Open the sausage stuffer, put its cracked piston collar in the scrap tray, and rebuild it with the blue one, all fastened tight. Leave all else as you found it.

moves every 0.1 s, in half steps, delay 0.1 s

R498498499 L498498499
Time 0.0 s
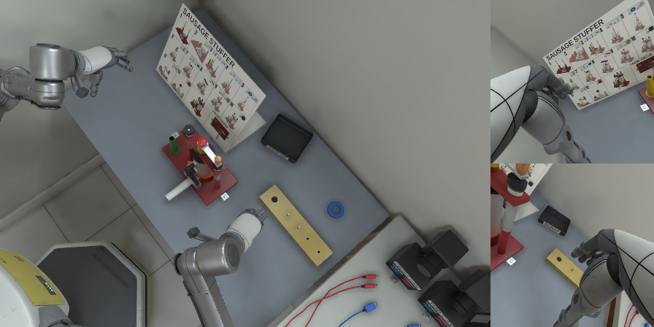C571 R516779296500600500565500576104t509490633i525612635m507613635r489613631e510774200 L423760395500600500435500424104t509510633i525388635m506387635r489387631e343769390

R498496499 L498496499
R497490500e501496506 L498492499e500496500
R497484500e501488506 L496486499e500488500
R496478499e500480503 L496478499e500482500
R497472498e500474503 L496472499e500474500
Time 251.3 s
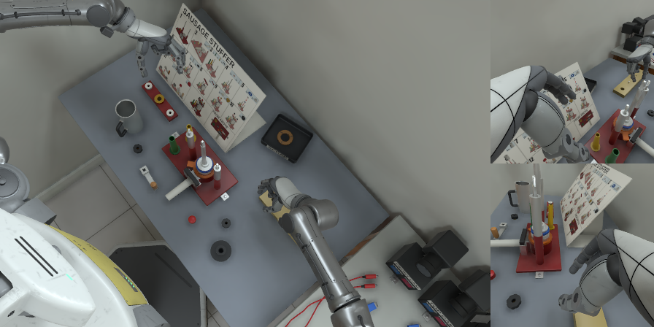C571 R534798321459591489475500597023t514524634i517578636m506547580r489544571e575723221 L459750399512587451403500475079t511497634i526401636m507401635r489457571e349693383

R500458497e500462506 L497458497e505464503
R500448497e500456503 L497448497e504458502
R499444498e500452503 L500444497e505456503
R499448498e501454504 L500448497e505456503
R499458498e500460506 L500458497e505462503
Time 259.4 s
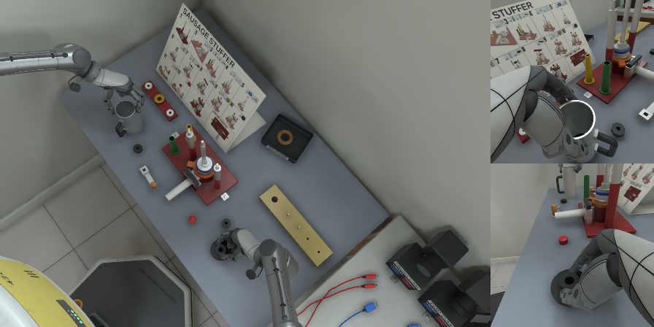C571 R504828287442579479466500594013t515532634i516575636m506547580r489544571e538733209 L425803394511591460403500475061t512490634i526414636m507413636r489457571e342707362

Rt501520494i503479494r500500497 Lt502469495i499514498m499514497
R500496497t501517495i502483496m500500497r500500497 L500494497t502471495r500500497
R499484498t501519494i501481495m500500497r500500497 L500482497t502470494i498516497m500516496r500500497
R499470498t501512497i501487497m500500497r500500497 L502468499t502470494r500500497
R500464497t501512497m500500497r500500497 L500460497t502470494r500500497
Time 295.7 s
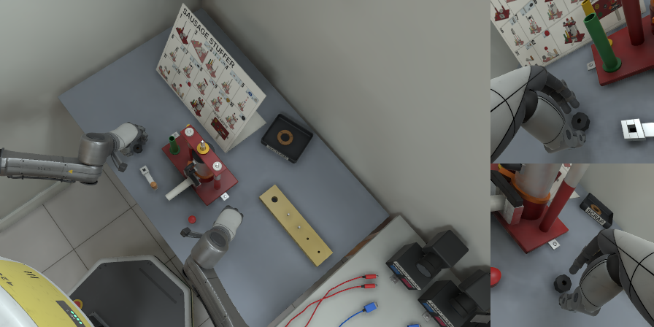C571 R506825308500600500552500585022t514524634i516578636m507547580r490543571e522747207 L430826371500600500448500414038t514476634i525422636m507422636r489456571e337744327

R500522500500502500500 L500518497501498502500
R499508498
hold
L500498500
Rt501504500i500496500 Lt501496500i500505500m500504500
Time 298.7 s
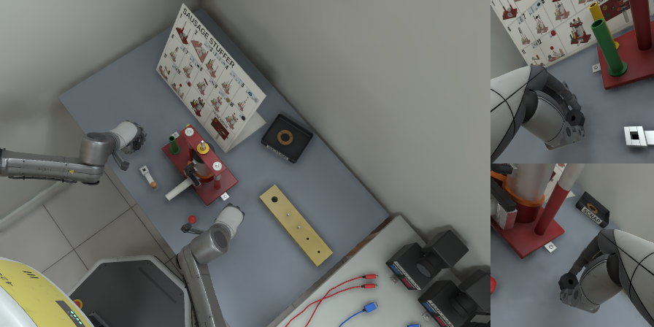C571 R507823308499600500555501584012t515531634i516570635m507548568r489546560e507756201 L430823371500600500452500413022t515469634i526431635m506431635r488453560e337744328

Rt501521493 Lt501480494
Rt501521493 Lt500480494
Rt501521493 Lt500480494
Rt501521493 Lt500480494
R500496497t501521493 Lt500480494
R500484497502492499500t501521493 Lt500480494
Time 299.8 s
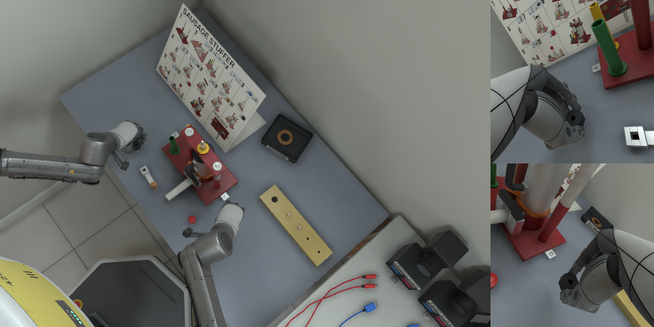C571 R507814309501600500539500592012t515531634i516570635m507548568r489546560e509755198 L430823371500600500452500413022t515469634i526431635m506431635r488453560e337744328

R498436501500462503500t501521493 Lt500480494
R498436501500462500500t500521493e580442511 Lt500480494
R500438500500462500500t500521494e578438515 Lt500480494
R500438500498462501500t500521494 Lt500480494
R498438501500462503500t500521493 Lt500480494
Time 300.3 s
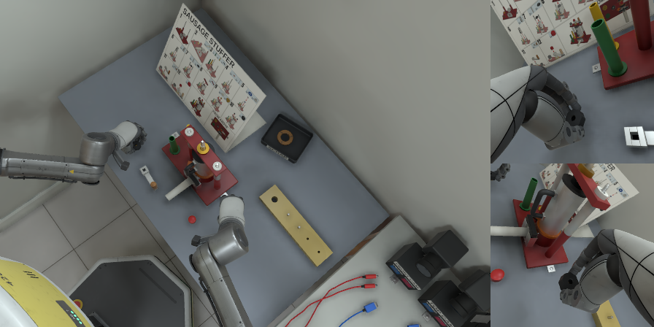C571 R507798309501600500505500600012t515531634i516570635m507548568r489546560e528742199 L431823371500600500452500413022t515469634i526431635m507431635r488453560e337744328

R501436502500462503500t500521493 Lt500480494
R500436500498462501500t500521493 Lt500480494
R498436501498462501500t500521493 L500494497t500480494
R498436501498462501500t500521493 L503482497500502500500t500480494
R501436502500462500500t500521493 L506466498500506500500t500480494
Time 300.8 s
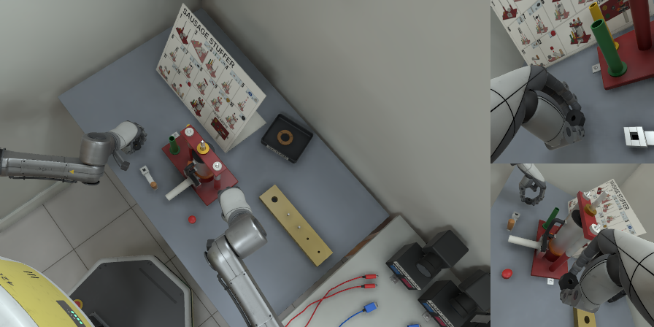C571 R506782310501600500470500596012t515531634i516570635m507548568r489546560e545724204 L431823371500600500452500413022t515469634i526431635m507431635r488453560e337744328

R498436501501462502500t500521493 L513440497500512500500t500480494
R498438501500462503500t500521493 L517418496500516500500t500480494e489460543
R498440504498462501500t500521493 L520400496500518500500t500480494i498511497e488450554
R500444506498464501500t500521493 L522392495500520500500t500480494e491444557
R499450511498464501500t500521493 L523390493500522500500t500480494
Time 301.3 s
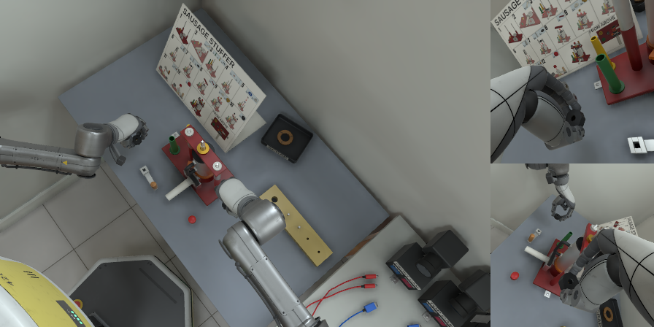C571 R506766311501600501439500580012t515531634i516570635m507548568r489546560e555704211 L434806370500600500442500418022t515469634i526431635m507431635r488453560e334736336

R497458518498462501500t500521493 L523388493499522498500t500480494
R494468524498462501500t500521493 L525388495497522500500t500480494
R493474529500462500500t500521493 L526388496498522501500t500480494e511434559
R493482535500462500500t500521493 L536392493500522500500t500480494e525438557
R492490541500462500500t500521493 L551402489500524500500t500480494e541448554
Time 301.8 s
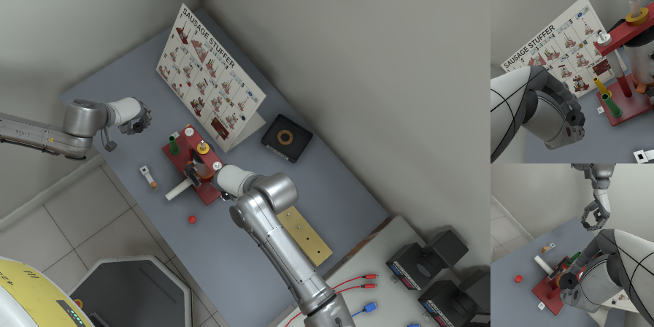C571 R505757316500600500416500554012t515531634i516570635m507548568r489546560e558692224 L441777369500600500427500432022t515469634i526431635m507431635r488453560e333720350

R489500546500464500500t500521493 L576426485498526501500t500480494
R490508550500464500500t500521493 L594450484498526501500t500480494
R490512553500462500500t499521493 L605472482499524498500t500480494
R488514554499462498500t499521493 L604488480499520498500t500480494
R486518549500466497500t499521493 L588502483502516499500t500480494
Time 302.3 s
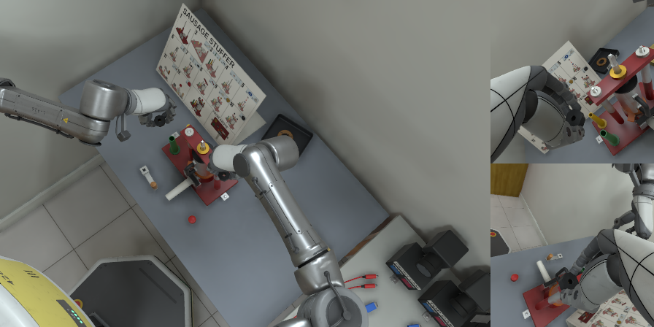C571 R503757330499600500403499522012t515531634i516570635m507548568r489546560e551693244 L461760366500600500414500450022t515469634i526431635m507431635r488453560e351714361

R482520541502472499500t499521493 L568508487502512499500t500480494
R484524524502482499500t499521493 L542516493500508497500t500480494
R485524510502492499500t499521493e476508531 L524520498t500480494
R492514499t499521493 L509516498t500480494m499510496
Rt499521493 Lt500480494
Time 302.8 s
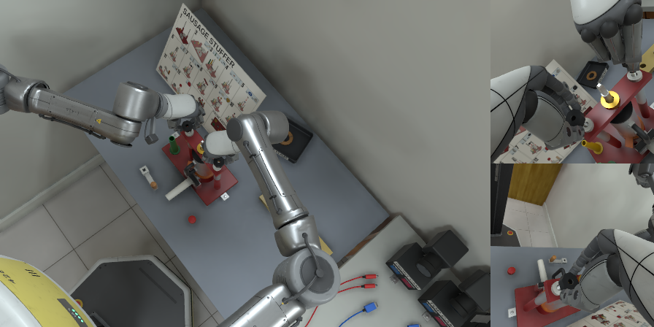C571 R499764339500600500400500501012t515531634i516570635m507548568r489546560e541696259 L478764364500600500409500458022t515469634i526431635m507431635r488453560e366718362

R500498497t499521493 Lt500480494
Rt499521493 L500498497t500480494
Rt499521493 Lt500480494
R499502498t499521493 L499502498t500480494
R497508497t499521493 L499506498t500480494
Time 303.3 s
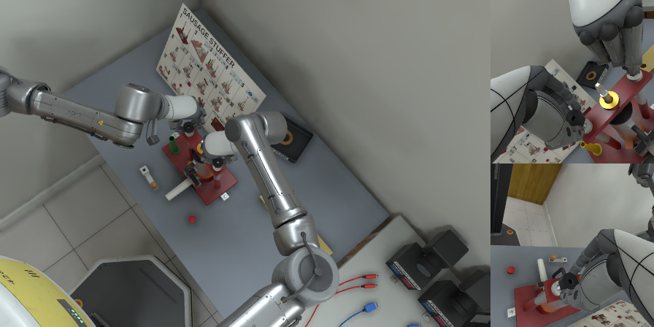C571 R499765340500600500400500501012t515531634i516570635m507548568r489546560e541696259 L478765364501600500409501458022t515469634i526431635m506431635r488453560e366718362

R497510497t499521493 L499510498t500480494
R500510497t499521493 L499510498t500480494
R500510497t499521493 L500510497t500480494
R500510497t499521493 L500510497t500480494
R500510497t499521493 L500508497t500480494
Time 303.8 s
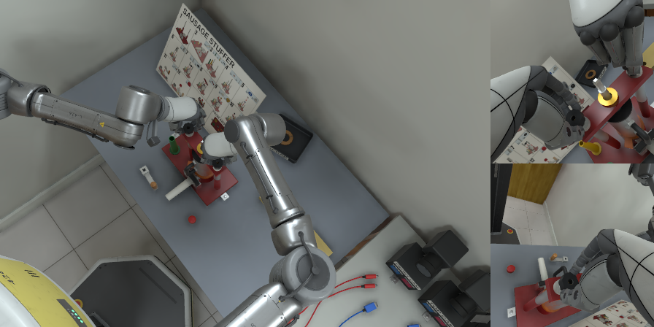C571 R499768340500600500400500501012t515531634i516570635m507548568r489546560e540697259 L478768365500600500409500458022t515469634i526431635m506431635r488453560e366720361

Rt498521493 L500504497t500480494
Rt498521493 Lt500480494
R500498497t498521493 Lt500480494
Rt498521493 Lt500480494
Rt498521493 L499498496500502500500t500480493
R500498497500512500500t498521493 L499498496500514500500t500480494
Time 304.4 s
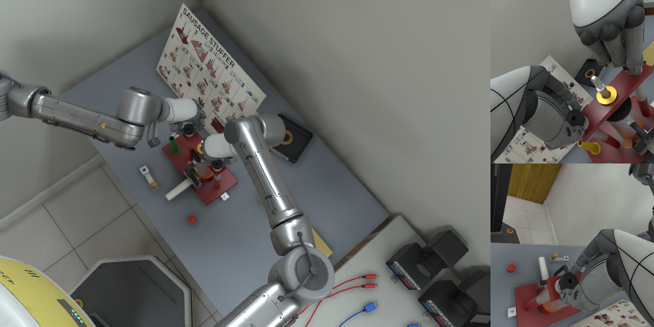C571 R499769340500600500400500501012t515531634i516570635m507548568r489546560e539698259 L478769365500600500409500458022t515469634i526431635m506431635r488453560e366721361

R500498497500528500500t498521493 L500496497500534500500t500480494e498460523
R500498497500548500500t498521493 L500498497501558502500t500480494i498512497
R500498497500566500500t498521493 L499498496501578502500t500480494
R503500497502576499500t498521493 L499498496498590501500t500480493
R503500497502580499500t498521493 L499500498498594501500t499480493e548408541
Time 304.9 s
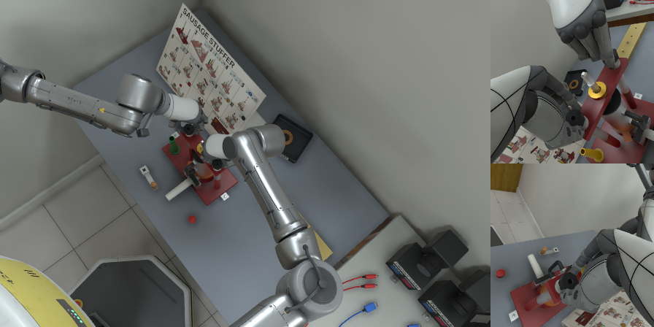C571 R499769340501600499406501534012t515531634i516570635m507548568r489546560e544699252 L478769365500600501400500497022t515469634i526431636m506431635r488453560e365708367

R502500496503580500500t498521493 L497500500498594501500t499480493
R500498497503580500500t498521493 L499498498498594501500t499480494
R500498497503582500500t498521493 L500498497498598501500t499481494i498512496
R499500498503584500500t498521493 L500498497498600501500t499480494
R499500498503586500500t498521493 L500498497498600501500t499480494
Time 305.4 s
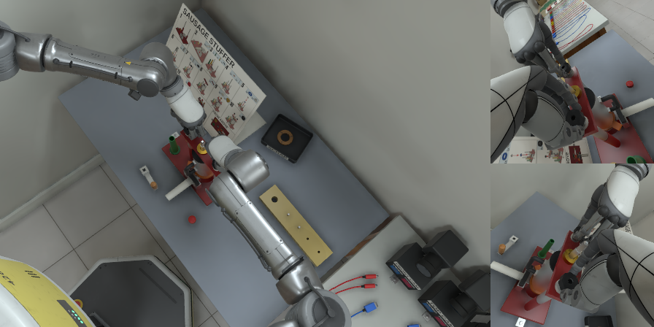C571 R499769339500600499453501588012t515531634i516570635m507548568r489546560e547707238 L478769365500600501433500574022t515469634i526431636m506431635r488453560e380694373

R499498498500586500500t498521494 L500498497500602503500t499480493
R499498498500586500500t498521493 L500498497500602503500t499479493
R499498498500586497500t498521493 L500498497503602503500t499479493e612492471
R499498498500584497500t498522493 L499498496503598503500t499480494
R499498498499580498500t498522493 L499496496503594503500t499480494
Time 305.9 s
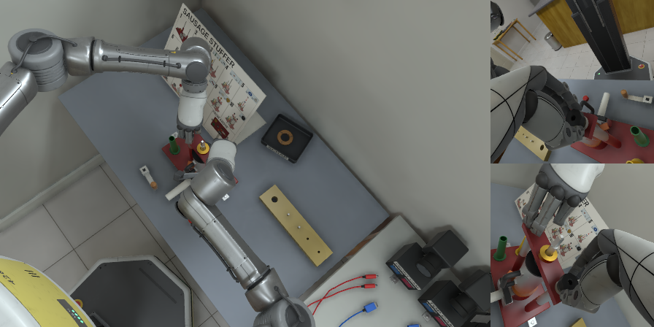C571 R499769339499600500529500596012t515530634i516569635m507548568r489546560e534729237 L478769365501600500519500598021t515469634i526432636m506431635r488453560e405695368

R499498498499568498500t498522493e441530542 L500496497501580502500t499480494
R497498500499552498500t498522493 L500498497501562502500t499479494e553488479
R499498498497532497500t498522493 L499496496503538503500t499480493
Rt498522493 L499496496503518503500t499480493
R499498498499502498500t498522493 Lt499479493m500509496
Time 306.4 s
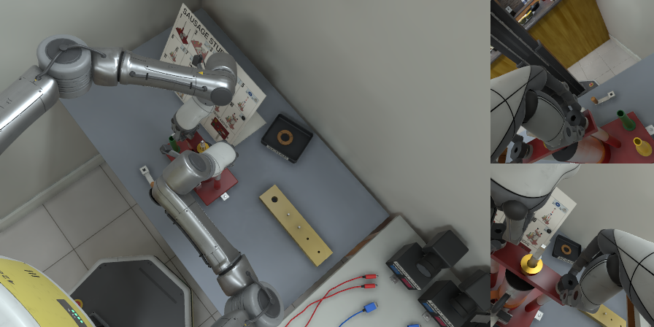C571 R499769339499600500574500567012t515530634i516569635m507548568r489546560e520737244 L478769365501600499573500568022t515469634i526432636m506432635r488453560e419692364

R499498498t497522493 Lt499479494
Rt497521493i503481493 Lt499480494
R499498498500502500500t499510498i502491498 L500496497502502499500t499491498i499505499m500504499
R500498497500506500500t500499500i500500501 L500496497502506499500t500500499i500499500m499500500
R499496496500492500500i500501500 L500496497500494500500t500501500m500499500
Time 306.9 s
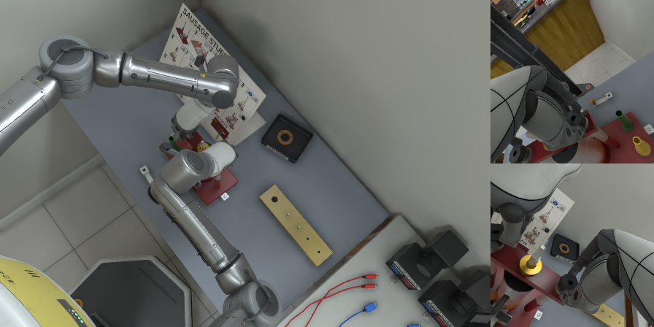C571 R499769339500600500575500566013t515530634i516569635m507548568r489546560e520737245 L478769365500600500575500566022t515469634i526431636m506431635r488453560e419692363

R497498497499470498500 L502496499500472500500e498496501
R500500497499444498500t500499500i500500499 L500498497500444500500t500501500i500500499m500499500
R500500497500420500500i500501500e573456459 L500496497500420500500t500501500i500499500m500499500
R500498497501402502500t499495500i500505500m500500501r500500501 L500498497500402500500t499505500i499495500m500495500r500501501
R500496497500392503500t499494500i500507500m500499506r500498505 L497498500500394500500t499506500i499492500m500493500r500502505e417508529
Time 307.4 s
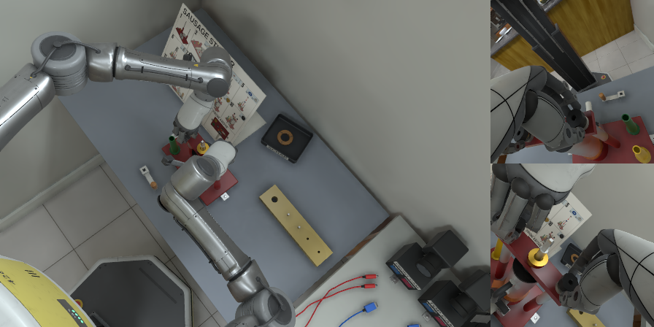C571 R499769339501600500547500588017t515527634i516572635m507548568r489546560e529732240 L478769365500600500547500588027t515471634i527429636m506429636r488453560e414692366

R499496496500390503500t499496500m500498508r500497507 L494498500499392498500t499504501i499494500r501503507
R497496497500390503500t500499500i500502500m500498508r500497507 L494498500500392497500m501497500r501503507
R499496498500394503500t500501500m500500506r500499506 L496498498500394497500r500501506e398498519
R503496500500400503500m500501504 L496498498500398497500i500501500r500500504
R504496499500404503500m500500502 L497500500500402497500
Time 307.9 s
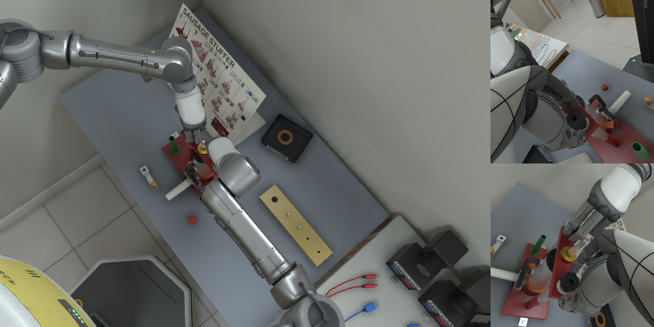C571 R498770339502600499453502588023t514523634i516578635m507546577r489543569e547708238 L478769365499600501454499589039t514477635i525422636m507422636r489457568e388692373

R502494499500408503500m499500502 L499500498500408497500
R499494498500408503500r500500501 L498498494500410497500r500500501e435528492
R497494497500404503500 L498498491500408497500e436588471
R496494498498400501500 L499500493500404497500e448618455
R496496498497396500500 L497500497503398497500
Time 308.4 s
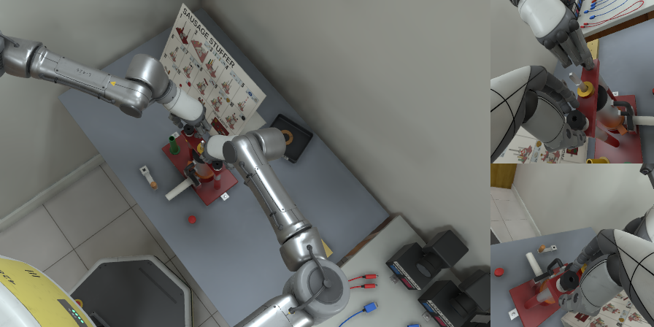C571 R500769339501600501402501522023t514523634i516578635m506547580r489543571e544695255 L478769365498600500403498523038t514476635i525423636m507422636r489456571e369698372

R496496498497392500500t500501500i500499500 L499498498503392497500t500497500i500502500m500501500
R497496497497392500500t501505500i500496500 L500498497503392497500t501494500i500505500m500505500
R499496496497396500500i500492500 L502498496504398499500t501493500i500506500m500506500
R499496496497414500500t501505500i500495500 L502498496503414500500t501494500i500506500m500506500
R498498494499436498500t501505500i500494500e442488546 L502498496503434500500t500499500i500506500m500506500e552542472
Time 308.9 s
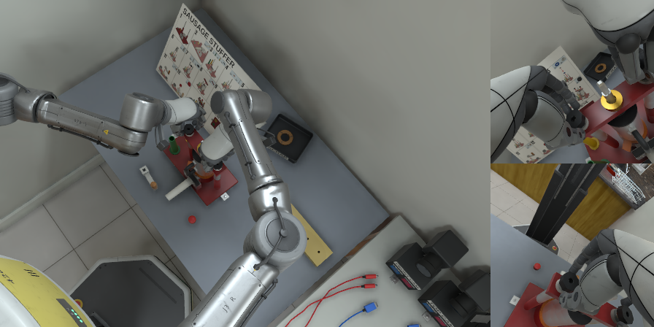C571 R499769340499600501426500433017t515527634i517575636m506547580r489543571e525694276 L478769365500600499424499435030t515472635i525427636m507426636r489456571e370725358

R499498496497474497500t501504500i500500499 L500498497504474502500t500496498i500502499m500501499
R499498496499518498500t500500499i500497500 L500498497504518502500t501488497i499504499m499504498r500500498
R499498496500556500500t500508498i501489498m500500499r500500499 L500498497501556502500t502480494i499507497m499507496r500500497
R500498494500582500500t501516495i502481495m500500496r500500497 L500498497501580502500t502478493i499509497m499509496r500500497
R502498496500598500500t502521494i503478493e568512437 L499498498500596500500t502478493i499509497m500510497r500500497
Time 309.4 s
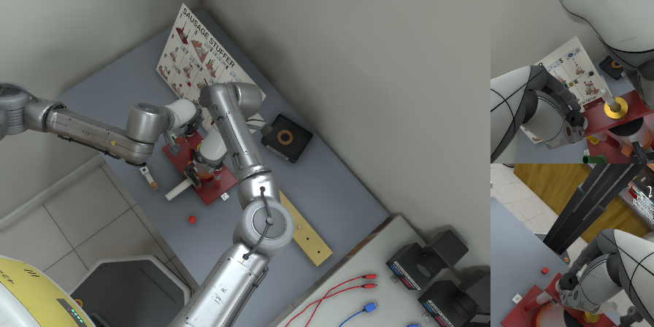C571 R499769340500600500432500427013t515530634i517572636m506547580r489543571e522693279 L478769365500600500430500429023t515469634i525431635m506429635r489456570e372727357

R502498496500604500500t502521494m500500496r500500497 L500496500500604500500t502479494r500500497
R502498496501606502500t502522494i503479493m500500497r500500497 L500496500499604498500t501479494r500500497
R502498496503604503500t502522494m500500497r500500497e568506413 L500498500499600498500t501479494r500500497
R503498495501600502500t502521493m500500497r500500497 L500498500499596498500t501479494r500499497
R503498497503596500500t502521493m500500497r500501497 L500498503500594500500t501478493r500499497
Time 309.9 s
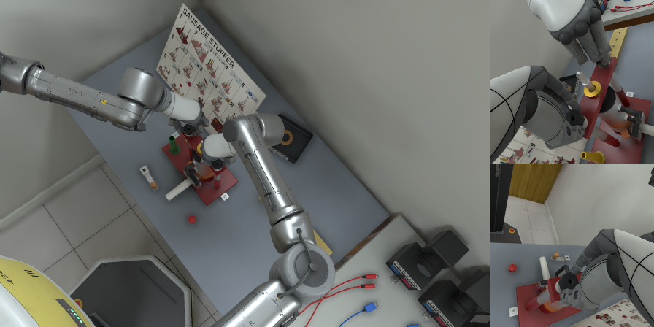C571 R499769340501600499401501510011t515531634i516570636m507547574r489543566e541695258 L478769364499600501401499512022t515469634i525432635m507430635r489456565e367703370

R502500496503596500500t502521493m500500497r500501497e536514428 L501498502498594501500t501478493r500499497
R499500496503596503500t502520493i504478492m500500497r500501497e512572422 L503496500498594501500t501479493
R499498496503598503500t501520493m500501497e488612424 L504496499497598500500t501480494m500510496r500499498
R499498496503604500500t501521493r500501498 L503496497498602501500t501480494
R497498497503608497500t501520494m500501498 L503496497498606501500t501480494r500498499
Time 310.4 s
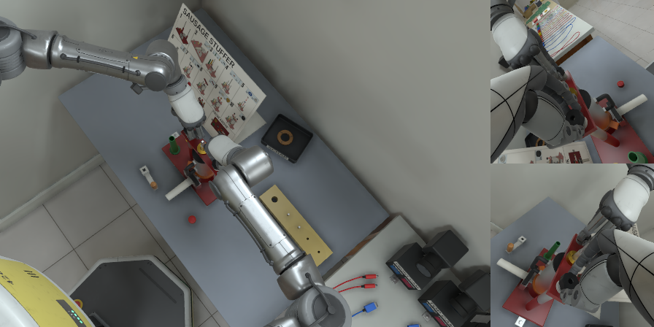C571 R499769339500600498444501583011t515532634i517570635m507547569r489544562e547707239 L478769365500600501444500583022t516468634i526431635m507429635r489455561e384693373

R497498497503610497500t501521494m500501499r500502499 L503496497500608500500t501480494
R499498498503608500500t501521494 L502496496500608500500t501480494
R499498498502606499500t502521493i503479493 L502496496501604502500t501480494
R499498498502598499500t502522493 L503496495503596503500t501480494e592490466
R497496497502580496500t502522493 L503496495503578503500t501480494
